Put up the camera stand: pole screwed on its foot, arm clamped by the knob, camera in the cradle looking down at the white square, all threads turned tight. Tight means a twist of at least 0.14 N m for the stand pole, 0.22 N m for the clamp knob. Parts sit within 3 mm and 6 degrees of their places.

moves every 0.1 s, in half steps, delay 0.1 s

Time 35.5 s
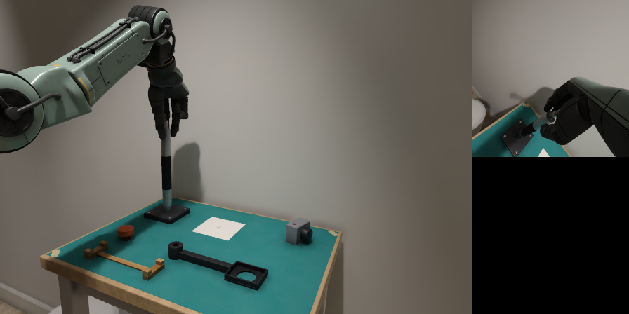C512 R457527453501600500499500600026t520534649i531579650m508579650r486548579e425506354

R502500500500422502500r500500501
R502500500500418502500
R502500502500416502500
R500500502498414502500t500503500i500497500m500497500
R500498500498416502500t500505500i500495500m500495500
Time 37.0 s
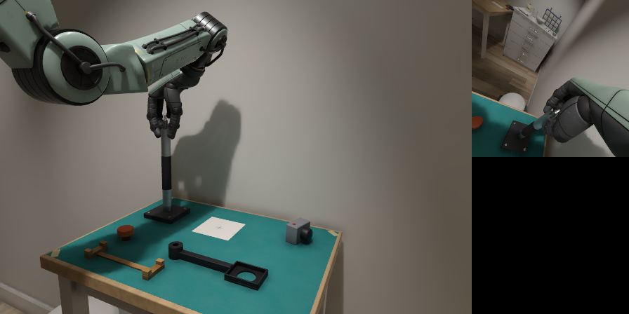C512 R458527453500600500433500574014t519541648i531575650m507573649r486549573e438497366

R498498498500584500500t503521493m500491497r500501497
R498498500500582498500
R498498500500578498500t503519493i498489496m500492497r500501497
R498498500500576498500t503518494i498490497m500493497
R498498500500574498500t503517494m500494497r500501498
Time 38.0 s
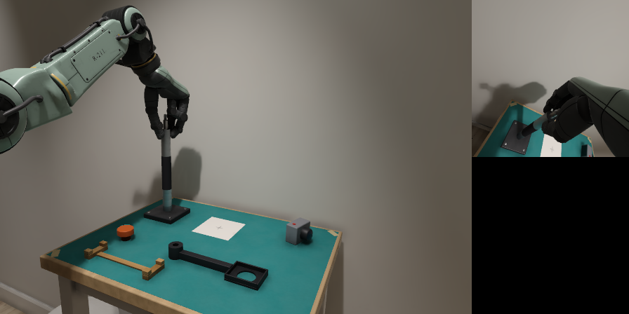C512 R457527453499600501568500573014t519540648i531575650m508572649r486551567e417508354

R500498502498578498500
R498498502498580498500
R500498502498582500500t502512497i499494498m500496499
R500498502498584500500t501503499i500498499m500499499
R500498502496578500500t500499500i500501500m500501500
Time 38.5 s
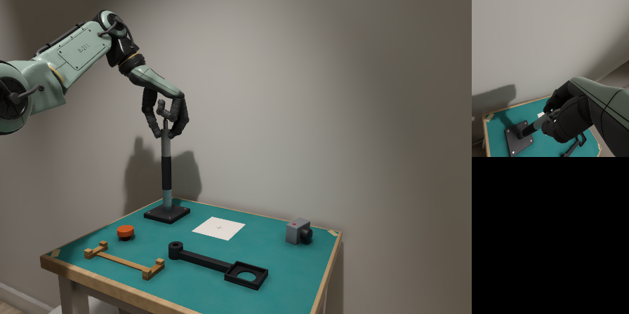C512 R457527453500600502600500505015t519539648i531575650m508572649r486551567e413502368

R500498502496520500500
R502498500498452500500i500501500m500501500
R502500496500420500500t501500500i500502500m500501500
R500500496500416498500t500498500i500503500m500503500
R502500498500418498500i500502500
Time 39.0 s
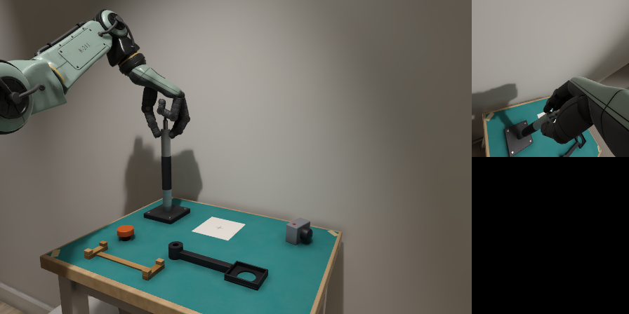C512 R457527453500600500592500538020t520537648i531577650m508575649r486551567e414505361

R502502500500420500500
R500502500500422502500t500498500m500501500r500498505
R500500500500424502500m500501500r500499506
R502500500500426500500m500502500r500499506
R502502500500426500500r500499507
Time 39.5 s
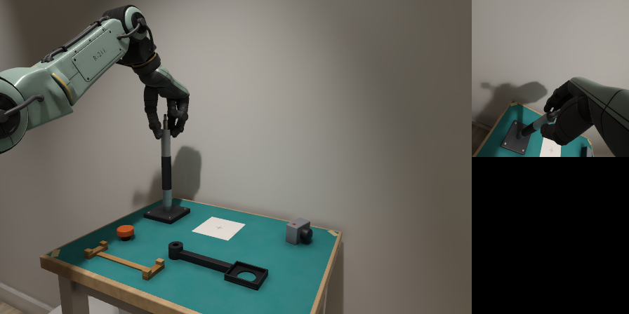C512 R457527453501600500543500590024t519534648i531578650m508578649r486550573e419508353

R502502500500426502500r500499506
R502500500500426502500i500501500
R502500500500426502500
R502500502500422502500
R502502502500420502500r500499501
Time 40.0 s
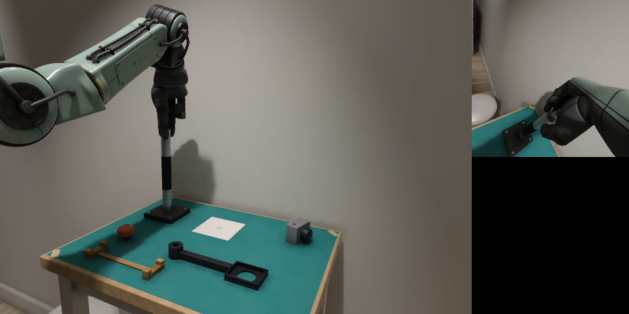C512 R457527453501600500473500596025t519534648i531579650m508579649r486549579e430504358

R502500502498416502500
R502500500498414500500t500501500i500499500m501499500
R502498500500414500500t500504500i500496500m501496500
R500498500500418502500
R498498502498446502500t500504500i500496500m500496500
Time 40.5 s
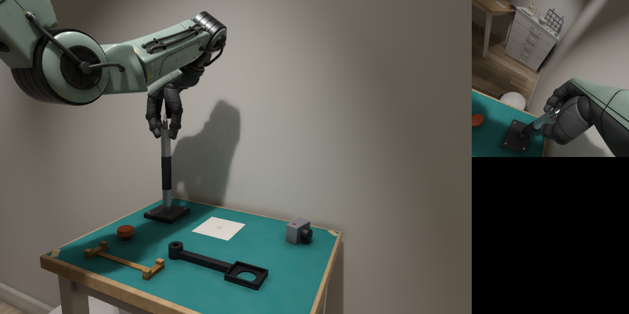C512 R458527453501600501412500547020t519537648i531576650m509576649r486548580e442490373

Rt500499500i499500500m500501500
R500498498498526500500t501508498i499496499m499497499r500501498
R500500496500562500500t502519494i498492497m499493497r500500496
R500500496500580500500t503526491i498488496m499489495
R498500498500586500500t503523491i498488496r500500496
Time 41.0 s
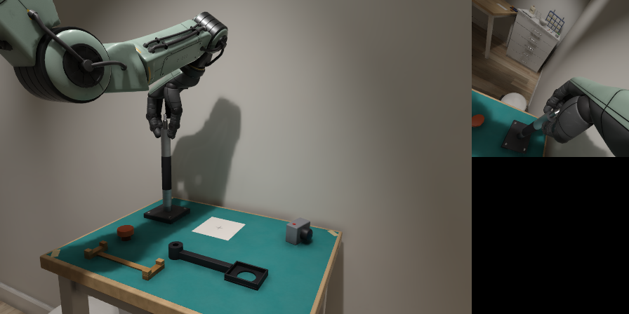C512 R458527453500600500430500571014t519541648i531575649m508574649r486548577e438496367

R498500500502586500500t504523492i498486496m500488496r500500497
R498498500502582500500r500500497
R498498500500580498500r500501497
R498500500500576498500t503522492i498488496m499490496r500501497
R498500500500574500500t503520493i498489496m499491496r500501497
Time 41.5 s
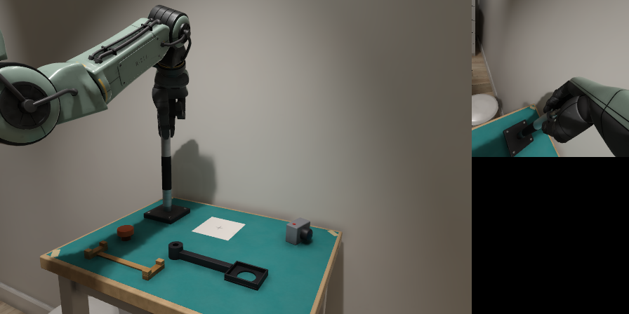C512 R457527453500600500501500600014t519541648i531574650m508573649r486549572e425507354

R498500500500574500500t502517494i498491497m499493497r500501497
R498500500500574498500t502516495m500493497r500501497
R500500502500572498500r500501498
R500500502498574498500r500502499
R500500502498574500500m500494497
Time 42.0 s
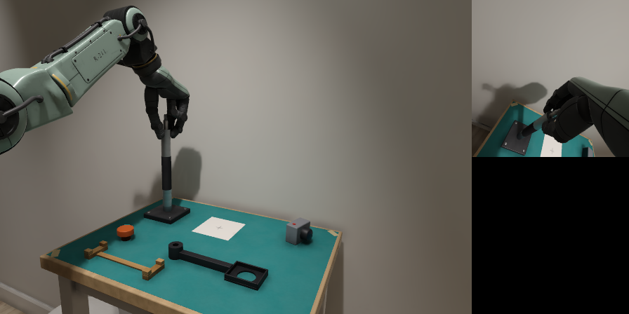C512 R457527453500600500566500575014t519540648i531575650m508573649r486551568e417508354

R500500502500576500500t502516495
R500500502500578498500
R500500502498578498500t502514496i499493498m500495498
R500500502498580500500t501506498i500497499m500498499
R500500502498584500500t500499500i500501500m500501500
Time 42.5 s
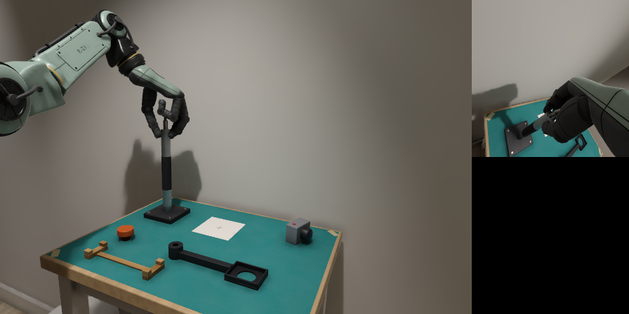C512 R457527453500600501600500510015t519540648i531574650m508573649r486552568e413502367

R502500500498540500500
R502500500498470500500
R500500498498428502500t501500500i500501500m500501500
R502500496500418500500t501499500i500503500m500502500
R502500498500418500500t500498500m500503500
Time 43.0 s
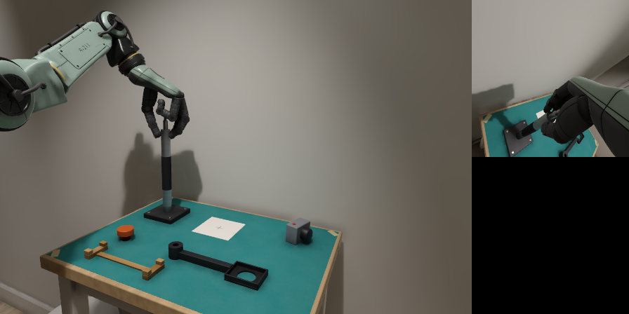C512 R457527453500600500595500533020t519537648i531577650m508575649r486552568e414505362

R502502500500420500500m500502500
R502502500502422502500t500498500r500499502
R500500500502424502500m500501500r500498506
R500498498502426500500r500499506
R502500500500426500500t500499500m500502501r500499507
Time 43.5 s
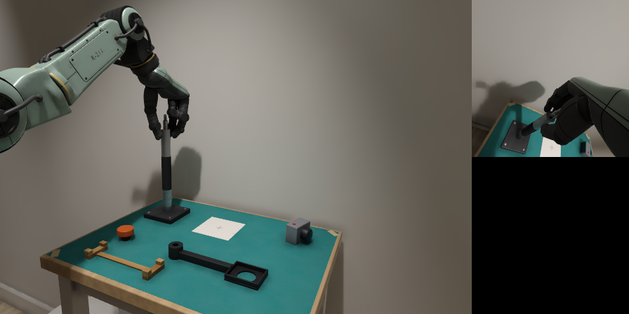C512 R457527453501600500548500588024t519535648i531578650m508577649r486550573e419509353

R502502502500426502500r500499506
R500500502500426502500r500498505
R500500500500426502500
R502500500500422502500
R502498502500420502500
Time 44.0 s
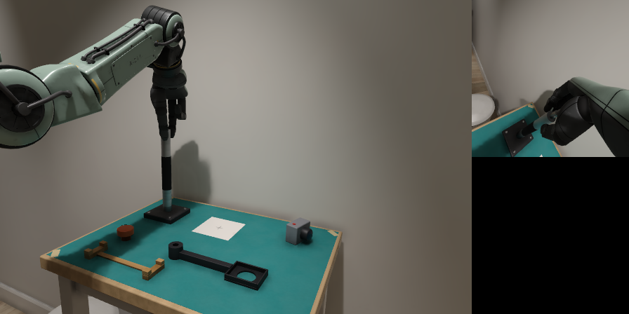C512 R457527453501600500478500598025t519534648i531578650m508579650r486548579e429505357

R502498502500418502500
R502500502500414502500m500499500
R500498500500414502500t500503500i500497500m500496500
R500498500498416502500t500504500i500496500m500495500
R500498502498434502500m500495500
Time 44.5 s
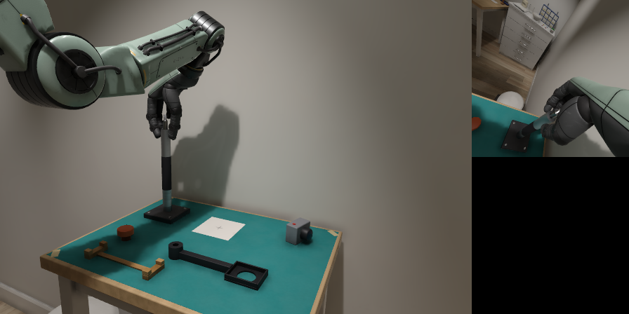C512 R458528453501600500415501552021t519536648i531577650m508576650r486548579e441491372

R500496502500466502500t500503500i500501500m501500500
Rt501502499i499498499m500498499
Rt502513496i499493498m500494497r500500498
Rt502521493i498488497m499489495r500500496
hold
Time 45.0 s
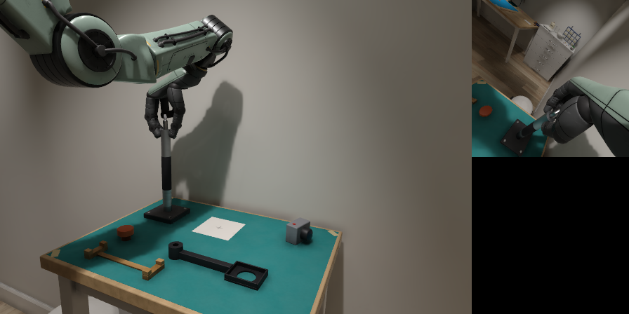C512 R458527453500600500408500539015t519540648i531575650m508573649r486548577e443487375

R500498498500504500500t502521492i498488496m500489495r500500496
R500500498500532500500t503522493i498487496r500500497
R498500498500566500500t503521493r500500497
R498500496500582500500t503522492m499489495r500501497
R498500498500584500500i498488496r500501497
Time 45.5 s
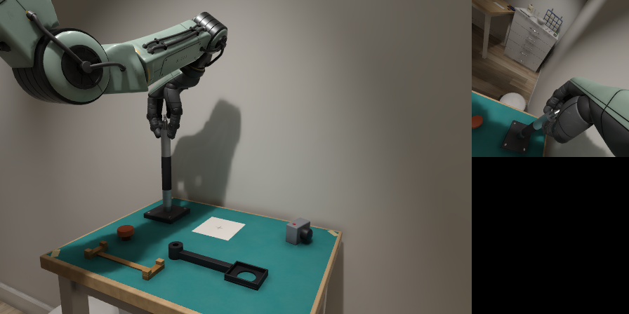C512 R458527453500600500431500573014t519540648i531574650m508573649r486549572e438496366

R498500498500584500500t503519493i499489496m499490496r500501497
R498500498500582500500t503518494i499489497r500501497
R498500500500580498500i498490497m500491497
R498500500500578498500i498490497r500502498
R498500500500576498500t503517495m500492497
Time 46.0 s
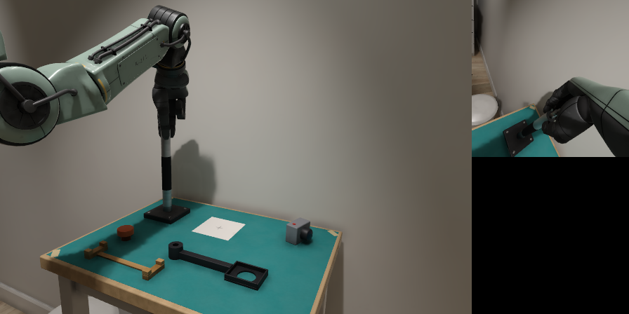C512 R457527453500600500502500600014t519540648i531574650m508572649r486551568e425507354

R498500500500574498500t502516495i498491497m500493497
R498500500500572500500t502515495i498491497
R498500500500572500500
R498500500500574498500i499492497m500494497
R498500502498576498500
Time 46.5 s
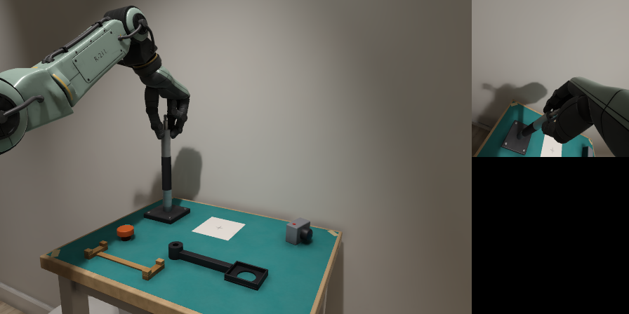C512 R457527453499600501567500575014t519540648i531574650m508572649r486552567e417509354

R498500502498578500500i498491497
R500500502498578500500t503517495i498490497m499492497
R500500502498578498500t502514496i498492498m500493498
R500500502498582498500t501506498i500497499m500498499
R500500502498584500500t500500499i500501500m500501500
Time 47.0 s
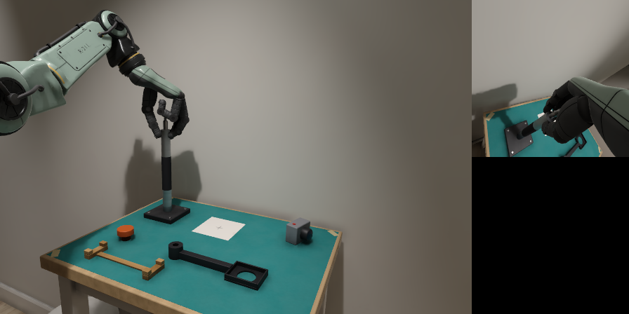C512 R457527453500600501600500508015t519539648i531574650m508572649r486552567e413502367

R500500502498534500500t500499500m500501500
R500500500498462500500i500501500m500501500
R500500498500424500500t501500500i500502500m500501500
R500498496500418500500t500499500i500503500m500503500
R502500498500420500500t500499500
